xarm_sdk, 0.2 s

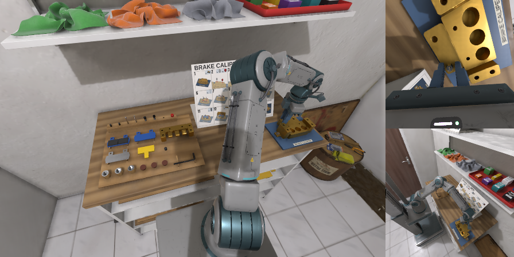R 416 -450 53, 0 0 -100, -93 37 0, 21. Base. Head -15 49. Camera -1 129 611, 64 -17 -75, -26 -96 0
arm.set_servo_cartesian([416.0, -449.7, 53.1, -179.9, 0.1, -111.6])
arm.set_gripper_position(161)
base.move(0.0, 0.0, 0.0)
head.move(-15.2, 48.6)

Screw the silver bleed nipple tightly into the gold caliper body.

arm.set_servo_cartesian([416.4, -450.1, 54.1, -179.8, 0.1, -92.8])
base.move(0.1, 0.0, 0.0)
head.move(-15.1, 48.6)
